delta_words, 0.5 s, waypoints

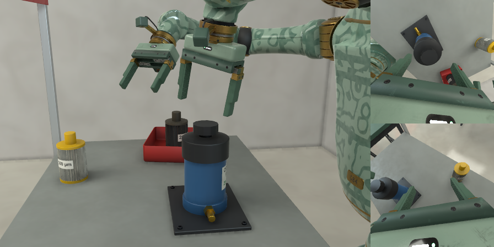R -114 146 879, -39 68 -62, -85 0 53, 88. L 38 148 693, -15 98 11, -80 -19 57, 99. Base. Camera 386, 0 27 96, 100 1 0

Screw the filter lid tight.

R right 0 tipaway 0 L up 34 near 45 tipaway 16 cw 15 tipleft 21 open 9 B500500500
